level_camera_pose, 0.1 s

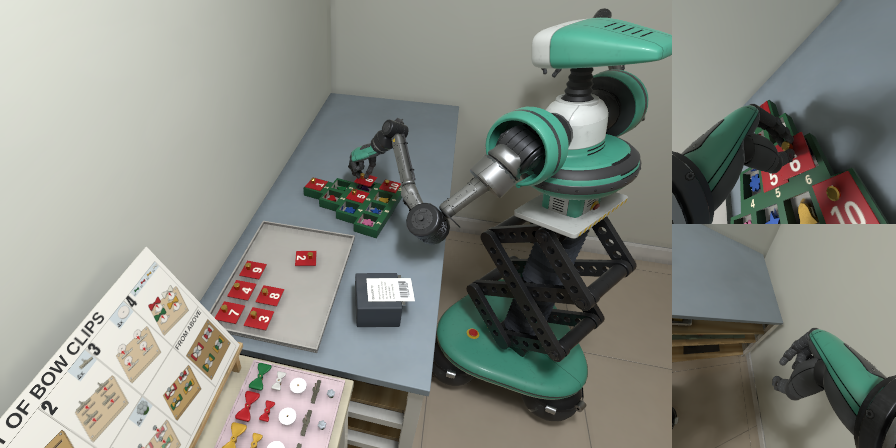R 765 623 1585, 0 100 0, -59 0 80, 10, tips 15 29 124, 15 65 126, 6 44 74, -10 40 66, -22 39 59. L 87 851 1274, 0 100 -1, 91 0 -41, 8, tips 15 -34 124, 23 -56 125, 7 -58 125, -10 -43 56, -22 -42 51. Base. Camera 928, 0 64 77, 100 0 0
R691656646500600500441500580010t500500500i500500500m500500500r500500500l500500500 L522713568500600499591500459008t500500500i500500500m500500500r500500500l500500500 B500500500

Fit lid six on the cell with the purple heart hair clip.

R691656646500600500441500580011r500500499l500500499 L522715568500600500591500459000t501493498i499505498m499503499
